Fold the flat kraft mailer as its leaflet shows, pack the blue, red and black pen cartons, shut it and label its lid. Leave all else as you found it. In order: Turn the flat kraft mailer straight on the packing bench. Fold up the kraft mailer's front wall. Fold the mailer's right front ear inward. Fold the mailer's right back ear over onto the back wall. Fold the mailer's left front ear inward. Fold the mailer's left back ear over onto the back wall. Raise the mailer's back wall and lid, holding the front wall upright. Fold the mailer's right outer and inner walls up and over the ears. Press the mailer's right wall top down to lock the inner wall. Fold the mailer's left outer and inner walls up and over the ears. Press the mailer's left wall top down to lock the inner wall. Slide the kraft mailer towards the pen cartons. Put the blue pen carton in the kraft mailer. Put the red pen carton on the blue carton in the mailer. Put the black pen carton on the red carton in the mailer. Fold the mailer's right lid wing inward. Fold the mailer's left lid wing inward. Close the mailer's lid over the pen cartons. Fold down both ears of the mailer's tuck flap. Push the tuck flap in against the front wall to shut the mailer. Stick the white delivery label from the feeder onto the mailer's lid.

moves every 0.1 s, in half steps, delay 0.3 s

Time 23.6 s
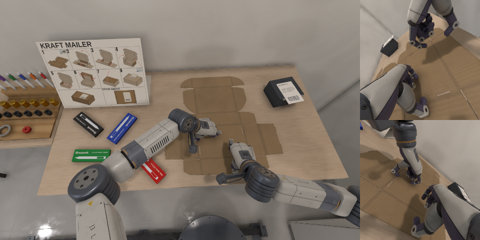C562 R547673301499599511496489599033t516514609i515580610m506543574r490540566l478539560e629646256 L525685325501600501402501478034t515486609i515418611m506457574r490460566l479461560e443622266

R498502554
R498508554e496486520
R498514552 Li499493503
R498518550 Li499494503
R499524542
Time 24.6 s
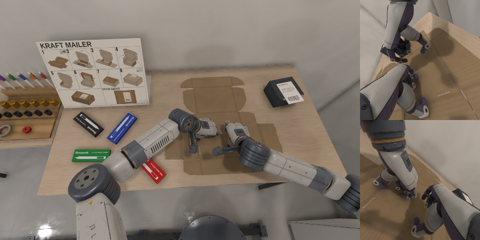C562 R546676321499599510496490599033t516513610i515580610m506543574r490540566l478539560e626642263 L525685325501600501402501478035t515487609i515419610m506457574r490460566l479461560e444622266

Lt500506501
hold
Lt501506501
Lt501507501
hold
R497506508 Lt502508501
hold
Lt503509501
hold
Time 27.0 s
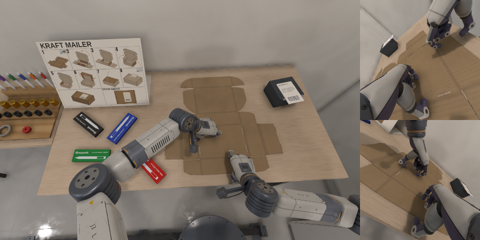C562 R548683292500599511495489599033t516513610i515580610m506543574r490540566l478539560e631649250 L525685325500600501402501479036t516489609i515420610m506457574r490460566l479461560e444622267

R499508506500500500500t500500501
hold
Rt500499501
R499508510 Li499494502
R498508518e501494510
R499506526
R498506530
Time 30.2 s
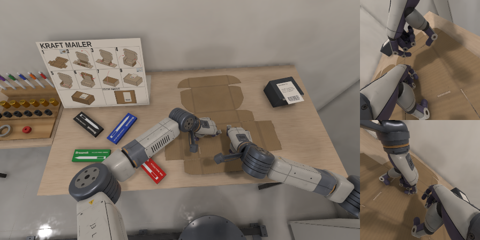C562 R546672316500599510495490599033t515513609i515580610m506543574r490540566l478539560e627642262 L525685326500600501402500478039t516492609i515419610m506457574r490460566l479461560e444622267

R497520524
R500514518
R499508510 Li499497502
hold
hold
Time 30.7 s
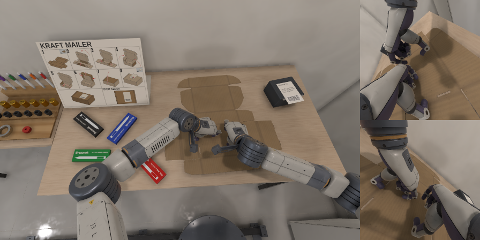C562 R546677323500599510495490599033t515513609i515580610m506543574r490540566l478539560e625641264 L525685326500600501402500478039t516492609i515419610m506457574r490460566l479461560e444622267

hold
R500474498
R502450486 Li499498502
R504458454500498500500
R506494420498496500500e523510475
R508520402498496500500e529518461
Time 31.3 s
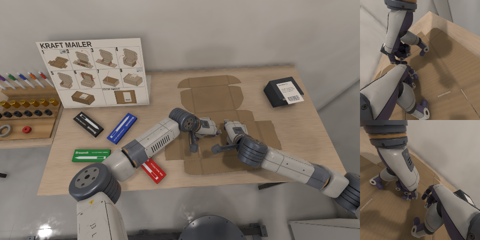C562 R546677324500599511495489599033t515513609i515580610m506543574r490540566l478539560e625641264 L525685326500600501402500478039t516492609i515419610m506457574r490460566l479461560e444622267

R508530402e528522455
R505538408498496500500e522524452
R506542418e520520454
R502548450
R500550482500498500500
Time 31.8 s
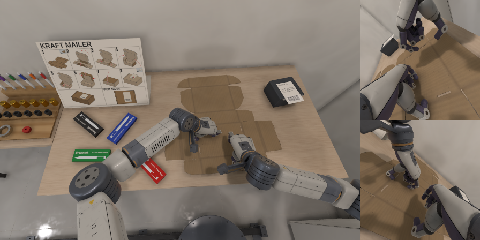C562 R548673305499599511493489599033t515513609i515580610m506543574r490540566l478539560e630644258 L525685326500600501402500478039t516492609i515420610m506457574r490460566l479461560e444622267

R500546504
R499532510 Li500497502
R499520508498500500500
hold
hold
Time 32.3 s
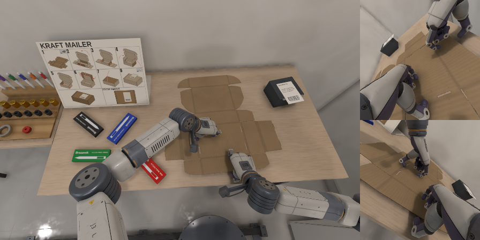C562 R548683294499599511491489599033t515513609i515580610m506543574r490540566l478539560e634647250 L525685326500600501402500478039t516492609i515420610m506457574r490460566l479461560e444622267

hold
R499506512
R497506522t501499501 Li500498502
R496506530
R496506532
R499506526t501500501
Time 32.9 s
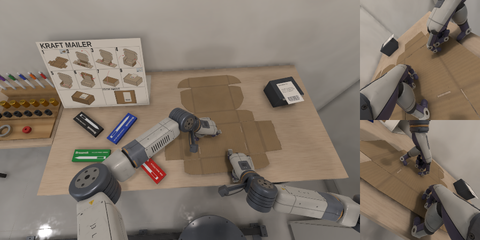C562 R548685294499599510491490599033t515514609i515580610m506543574r490540566l478539560e633647250 L525685326500600502402500478039t516492609i515419610m506457574r490460566l479461560e444622267

R499506522t501502501
R500504518 Lt503505500
R500500518t501504501
R500496516t501505500
R500492516t501506499
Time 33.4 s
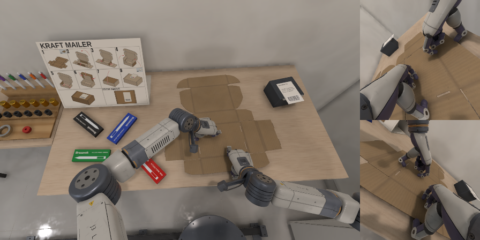C562 R548685297499600509490491599037t515510610i515580610m506543574r490540566l478539560e632647252 L525685326500600502402500478039t516492609i515419610m506457574r490460566l479461560e444622267

R498488516t501507498e498494514
R498484518t501508498
R498480520t502508497
R498478520
R497476524t502507497
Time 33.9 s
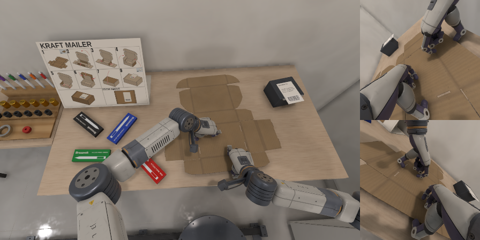C562 R548683298499600509490490599037t515510611i515580610m506543574r490540566l478539560e633646252 L525685326500600502402500478040t516493609i515420610m506457574r490460566l479461560e444622267

R497476526
R496476532t503506498
R496476536
R495480542
R495486546 Li500497502
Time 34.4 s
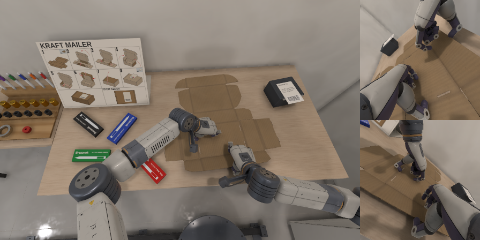C562 R548678300499600510490490599034t515513609i515580610m506543574r490540566l478539560e632645255 L525685326500600502402500478040t516493609i515420610m506457574r490460566l479461560e444622267

R494490548
R494490550t500502501
R496496552t499501501e491484523
R496502554
R496512554t498500501
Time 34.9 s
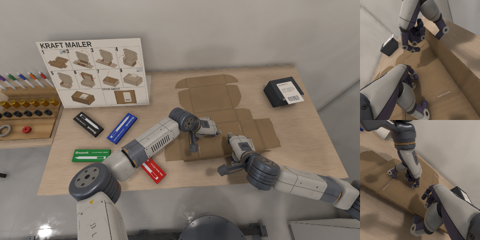C562 R547673308499599510491490599030t518516607i515580610m506543574r490540566l478539560e630643260 L525685326500600501402500478040t516494609i515420610m506457574r490460566l479461560e444622267

R494518550t498500501 Li500496502
R495522544t498500501
R497522538
R498522530t499500500
R499520522
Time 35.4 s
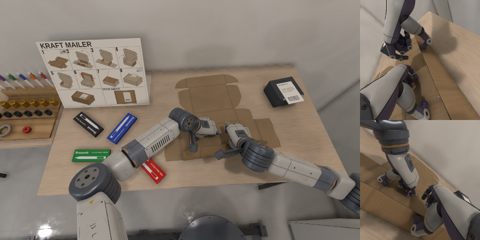C562 R546673319499600510491490599032t517515609i515580610m506543574r490540566l478539560e627641264 L525685326500600502402500478040t516493609i515420610m506457574r490460566l479461560e444622267

R498514514
hold
hold
R500500504500496500500
R498490496500494500500t501502500
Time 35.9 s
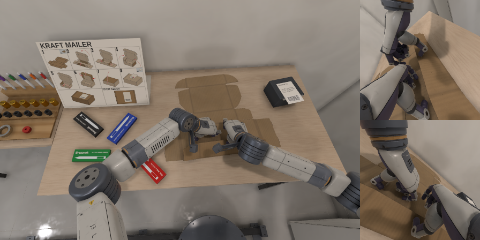C562 R545677325499600510491490599034t516513609i515580610m506543574r490540566l478539560e626641265 L525685326500600502402500478040t516493609i515420610m506457574r490460566l479461560e444622267

R500484484502494500500t501503500
R502480468e517496496
R505482456
R505486454
R505496456t501500500
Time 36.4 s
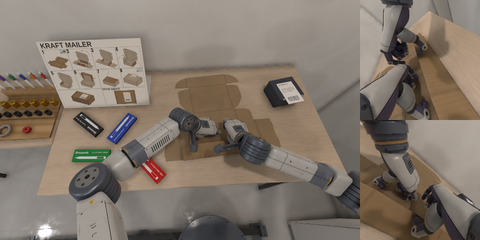C562 R545675323498599510488490599033t516514609i515580610m506543574r490540566l478539560e627640265 L525685326500600501402500478040t516493609i515420610m506457574r490460566l479461560e444622267

R505500462
R504504468t500499500
R505502476t499499500
R523490493496496500500t498499500
R547476508494492499500
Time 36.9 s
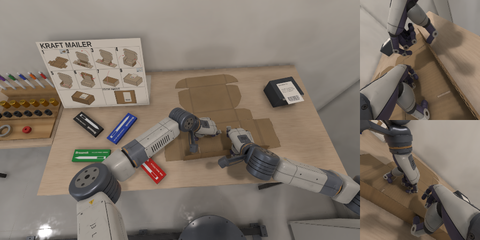C562 R547671312498599511488489599032t517515609i515580610m506543574r490540566l478539560e631641262 L525685326500600501402500478040t516493609i515420610m506457574r490460566l479461560e444622267

R571468517492488497500e573454499 Li500496502
R583472514492484497500e586444490
R591484513490478497500
R593498511490476499500 Li500495502
R588504509490476499500
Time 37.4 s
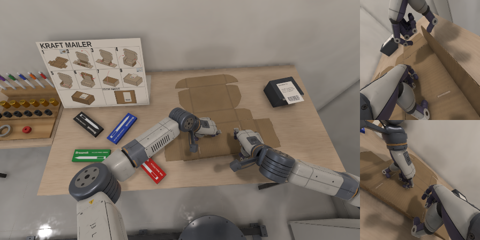C562 R555667310498600508483492598033t515514609i515580610m506543574r490540566l478539560e639637260 L525685326500600501402500478040t516493609i515420610m506457574r490460566l479461560e444622267

R574506507492478499500
R546502505
R518502504498494500500
hold
hold
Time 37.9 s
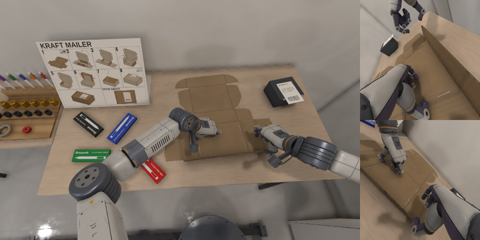C562 R577665311500600501465499594033t515514609i515580610m506543574r490540566l478539560e660623252 L525685326500600501402500478040t516493609i515420610m506457574r490460566l479461560e444622267

hold
R501520488
R505540476
R504560484
R499568508
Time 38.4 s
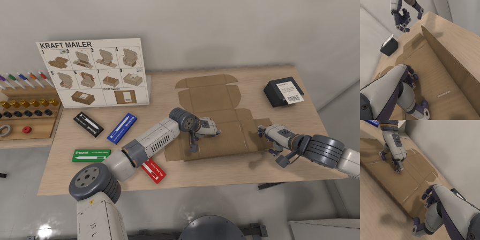C562 R579665311500600500462500593033t515514609i515580610m506543574r490540566l478539560e663621250 L525685326500600501402500478040t516493609i515420610m506457574r490460566l479461560e444622267

R495572522
R497564528500498500500e483518506
R497536540500488500500
R496506554500474500500
R488492553500464500500
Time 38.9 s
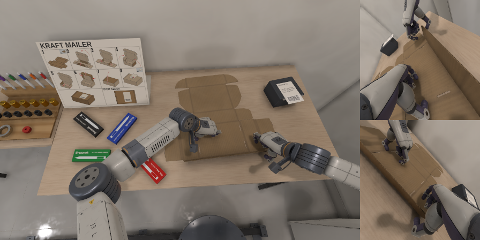C562 R579680310500600500462500593033t515514609i515580610m506543574r490540566l478539560e662625247 L525685326500600501402500478040t516493609i515420610m506457574r490460566l479461560e444622267

R481494540500462500500
R476498531500462500500
R474498529500462500500
R471498525500460500500
R470498518500460500500
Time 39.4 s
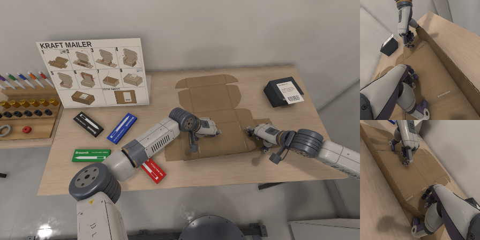C562 R577682320500600500441500581033t515513609i515580610m506543574r490540566l478539560e659623253 L525685326500600501402500478040t516493609i515420610m506457574r490460566l479461560e444622267

R470498513500464502500
R477498509500472500500
R481500508498478500500t500499500
R481500508498478500500
R473500503500470500500
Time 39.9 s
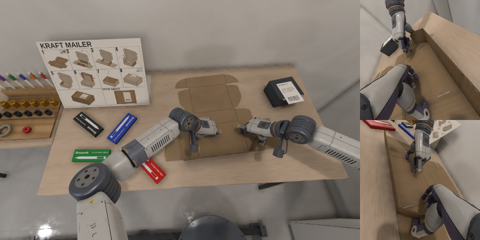C562 R570681324500600500419500558033t515513609i515580610m506543574r490540566l478539560e655620261 L525685326500600501402500478040t516493609i515420610m506457574r490460566l479461560e444622267

R466498498500462500500
R468498496500466500500t500501500
R474500497498472500500
R480500498498478500500
R478500495500478500500t500501499
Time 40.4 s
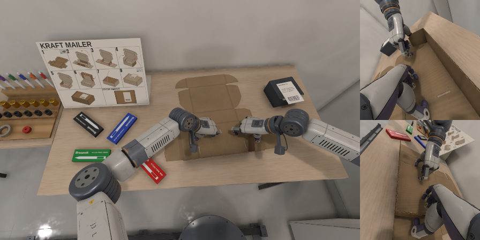C562 R564680324500600500407500536034t515512610i515580610m506543574r490540566l478539560e651619266 L525685326500600501402500478040t516493609i515420610m506457574r490460566l479461560e444622267

R475500489500470500500
R472500483500464500500
R472500483498466500500e480498516
R478502485498472500500e482496514 Li499495503
R481502488498478500500
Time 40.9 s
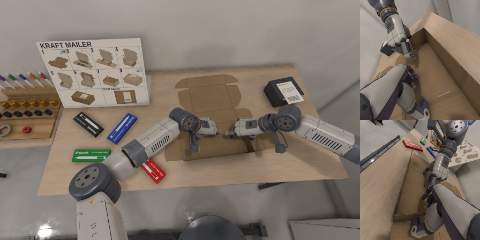C562 R558679321500600500401500514033t515513609i515580610m506543574r490540566l478539560e646620270 L525685326500600501402500478040t516493609i515420610m506457574r490460566l479461560e444622267

R484504486500480500500
R475504475500484500500
R470508462500486500500t500500501
R473510460
R483510472
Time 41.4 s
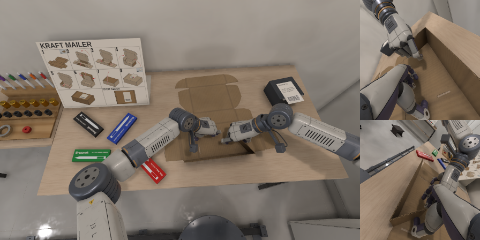C562 R553679317500600500400500492033t515514609i515580610m506543574r490540566l478539560e642620273 L525685326500600502402500478040t516493609i515420610m506457574r490460566l479461560e444622267

R498502498
R511496524t501500500
R523490541498504500500
R529492544498510500500
R535494541500518500500
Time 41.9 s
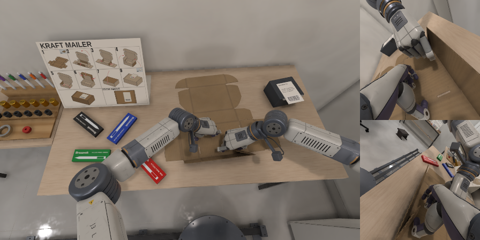C562 R549680310500600500401500487033t515513610i515580610m506543574r490540566l478539560e641622273 L525685326500600502402500478040t516493609i515420611m506457574r490460566l479461560e444622267

R540498535500524500500
R539500527500526500500
R536502518500522500500 Li500494502
R533502510500514500500
R530504504
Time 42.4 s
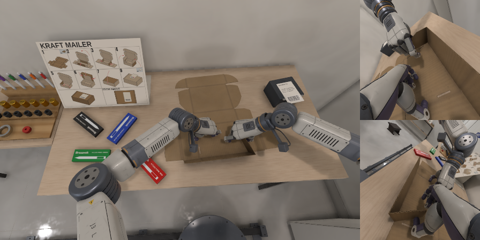C562 R558678319500600500400500500033t516513610i515580610m506543574r490540566l478539560e643619272 L525685326500600502402500478040t516493609i515420611m506457574r490460566l479461560e444622267

R518504502
hold
R500502504
hold
Li499494502
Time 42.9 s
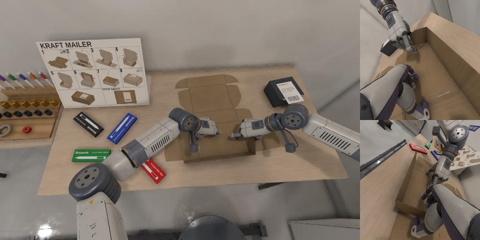C562 R564678320500600500400500508033t516513610i515580610m506543574r490540566l478539560e649618269 L525685326500600502402500478040t516493609i515420610m506457574r490460566l479461560e444622267

R497500522e492494513
R496496552e475492527
R502496581500500502500
R521498595499500506500
R538500601499500508500
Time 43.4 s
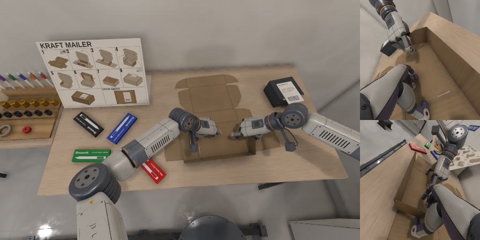C562 R564678321500600500400500508033t516513610i515580610m506543574r490540566l478539560e649618269 L525685326500600502402500478040t516493609i515420610m506457574r490460566l479461560e444622267

R551502599501500510500
R551506595501500510500
R551510593501500508500
R537520575501500506500
R519538545502500504500
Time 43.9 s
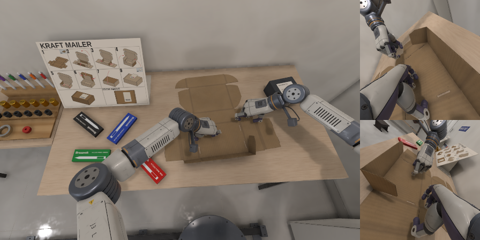C562 R571677344494600500401494508033t516513610i515580610m506543574r490540566l478539560e639618276 L525685326500600501402500478040t516493609i515419610m506457574r490460566l479461560e444622267

R502546518
R493542507
R493528505 Li500495502
R496516503
hold
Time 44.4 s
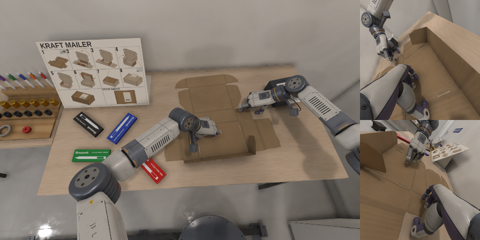C562 R577683356489599500401489508033t516513610i515580610m506543574r490540566l478539560e626618282 L525685326500600501402500478040t516493609i515419610m506457574r490460566l479461560e444622267

Rt499500500
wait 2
R492508503t499499501
R483508504
R477508503
R482508502
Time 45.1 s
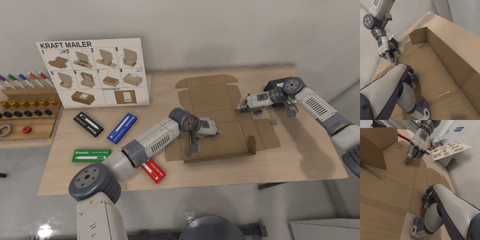C562 R576685357490599501401490508033t515514609i515580610m506543574r490540566l478539560e624619283 L525685326500600502402500478040t516493609i515419610m506457574r490460566l479461560e444622267

R488506501
Rt501500501 Li500495503
R494504501t501501501
R494500501
R494494501t502502500
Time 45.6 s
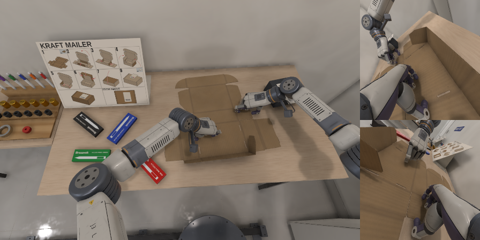C562 R574685357490599501401490508035t514512609i515580610m506543574r490540566l478539560e623619283 L525685326500600502402500478040t516493609i515420610m506457574r490460566l479461560e444622267

R494488501
R494484501e514490502
R492482501t503503499
R488480501t503504498
R486478500
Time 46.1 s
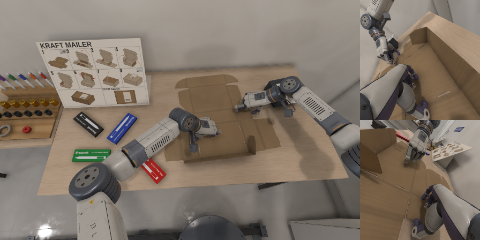C562 R573683357490599501401490508035t514511611i515580610m506543574r490540566l478539560e624619283 L525685326500600501402500478040t516494609i515420610m506457574r490460566l479461560e444622267

R482474500t503504498
R478472499t503504498
R470472496 Li499494502
R464476496
R456482495
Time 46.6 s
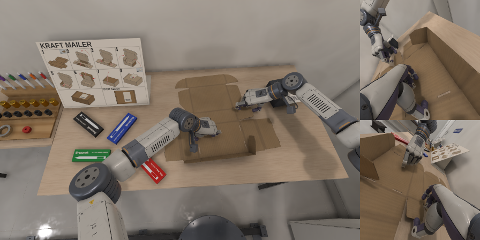C562 R572678357490599501401490508034t515513610i515580610m506543574r490540566l478539560e627617283 L525685326500600502402500478040t516494609i515420610m506457574r490460566l479461560e444622267

R450488494t503502500 Li499494502
R444496493
R440506493t503501501 Li499494502
R438516493t502500502
R440524495t502499502e473506505
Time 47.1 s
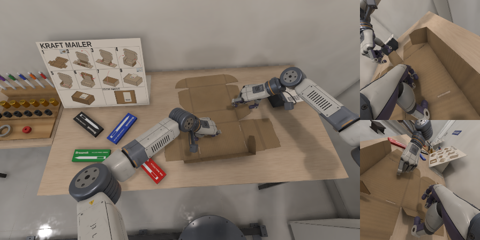C562 R566670356490599501401490508032t515515608i515580610m506543574r490540566l478539560e627614284 L525685326500600502402500478040t516494609i515420610m506457574r490460566l479461560e444622267

R444516497t500498502
R448520496
R452528496t499499501
R458534499t499499500
R466536500
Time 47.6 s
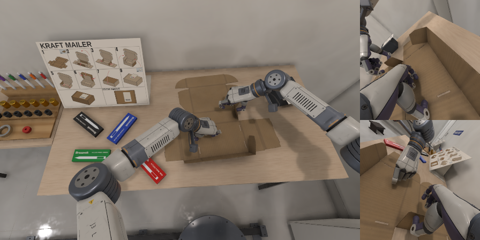C562 R551671354490599501401490508032t518515609i515580610m506543574r490540566l478539560e621615286 L525685326500600501402500478040t516493609i515419610m506457574r490460566l479461560e444622267

R474534501
R486524502t499500499
R494512503
hold
Rt499500500
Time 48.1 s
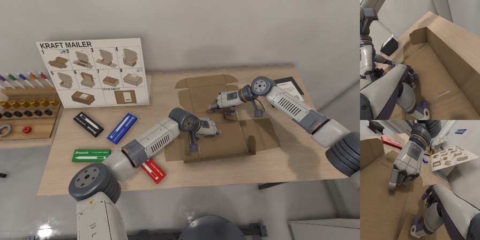C562 R542677353490599501401490508034t517513610i515580610m506543574r490540566l478539560e613618286 L525685326500600501402500478040t516493609i515419610m506457574r490460566l479461560e444622267

hold
R498506504498500496500
R496512503497502488500
R494516503498502480500
R494520503499500476500
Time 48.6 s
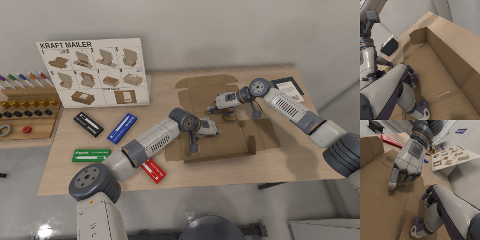C562 R541679352490599501401490508034t516513609i515580610m506543574r490540566l478539560e612619286 L525685326500600501402500478040t516493609i515419610m506457574r490460566l479461560e444622267

R494522503497500473500
R494524501496500467500
R498522502496500469500 L493516491
L493482491
L495444491498498500500t502503500e477470503
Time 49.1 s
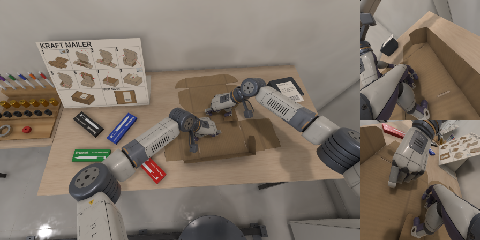C562 R541683352508600499401508509034t515513609i515580610m506543574r490540566l478539560e606616288 L525685326500600501402500478040t516493609i515419610m506457574r490460566l479461560e444622267

R504508502500500498500 L498408496500494498500t498494501i501501501
Ri499503502 L495410489500486500500t497491501i501505499
L488440478498474500500t497491500i501505498
Ri499503502 L483472472498464500500
L484492468498462500500
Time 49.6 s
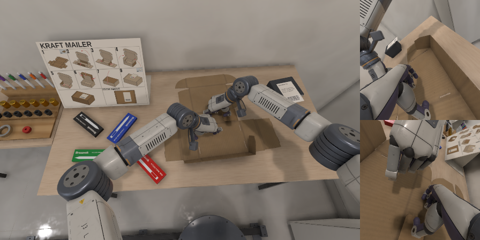C562 R540684352518598498402518508033t515513609i516579609m506543574r490540566l478539560e600613290 L524673324500600501403500476043t518494610i515415612m506457574r490460566l479461560e440617267

Ri498504502 L486500468500462500500
Ri498505503 L486504468500462500500
L484504468500462500500
L484506468500462500500
Ri498505502 L485506470500462500500
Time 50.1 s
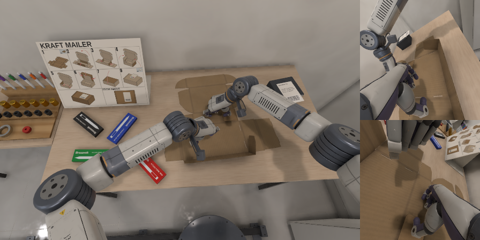C562 R540684352518598498402518508033t515513609i516579609m506543574r490540566l478539560e600613290 L520667317500600500414500449034t515487610i515419610m506457574r490460566l479461560e431614261

Ri498506502 L483506470500460500500
L485504470498462500500e489512476
L484506468498462500500
Ri498507502 L483506470500462500500
R504510502 L485506470500462500500
